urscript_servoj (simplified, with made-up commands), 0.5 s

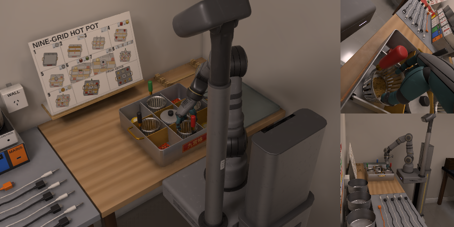R joints 33 1 8 134 36 60 -127, 319 -30 92, -2 -9 -100, 17 98 -10, 33, tips 13 7 104, 12 69 105, 5 37 54. Torso joints 519. Base. Camera -646 690 1109, 65 -44 -62, -58 -81 -3
servoj([0.5692, 0.0092, 0.1366, 2.3330, 0.6196, 1.0490, -2.2114])
rq_move(151)
set_thumb([0.013, 0.007, 0.104])
set_index([0.012, 0.069, 0.105])
set_middle([0.005, 0.037, 0.054])
set_torso([0.519])
set_base([0.000, 0.000, 0.0000])

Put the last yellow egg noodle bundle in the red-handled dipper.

servoj([0.4998, -0.0272, 0.2001, 2.1448, 0.4924, 1.1966, -2.0739])
rq_move(152)
set_thumb([0.013, 0.008, 0.104])
set_index([0.012, 0.070, 0.105])
set_middle([0.005, 0.037, 0.059])
